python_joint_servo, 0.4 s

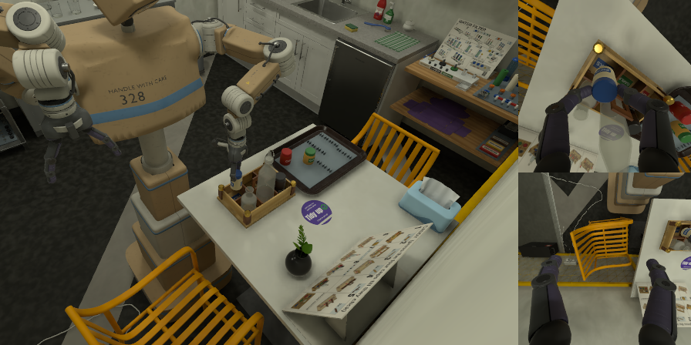R joints 157 29 -131 107 -73 52 65, 337 -281 1405, 0 0 -100, 0 100 0, 126, tips 0 -74 146, 0 74 147. L joints 97 17 -113 108 -68 1 129, 338 156 1105, -1 0 -100, -62 78 1, 33, tips 0 25 145, 0 -25 146. Torso joints 746. Base. Camera 976 -337 1947, -50 48 -72, 64 77 6
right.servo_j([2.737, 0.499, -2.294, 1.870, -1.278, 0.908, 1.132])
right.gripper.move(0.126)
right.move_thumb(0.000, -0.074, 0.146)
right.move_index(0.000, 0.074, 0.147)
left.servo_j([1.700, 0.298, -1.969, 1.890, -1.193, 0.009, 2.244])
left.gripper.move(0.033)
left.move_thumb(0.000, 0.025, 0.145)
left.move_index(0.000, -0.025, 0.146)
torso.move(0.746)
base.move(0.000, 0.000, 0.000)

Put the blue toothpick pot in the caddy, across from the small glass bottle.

left.servo_j([1.669, 0.281, -1.980, 1.864, -1.181, -0.022, 2.245])
left.gripper.move(0.018)
left.move_thumb(0.000, 0.002, 0.136)
left.move_index(0.000, 0.008, 0.132)
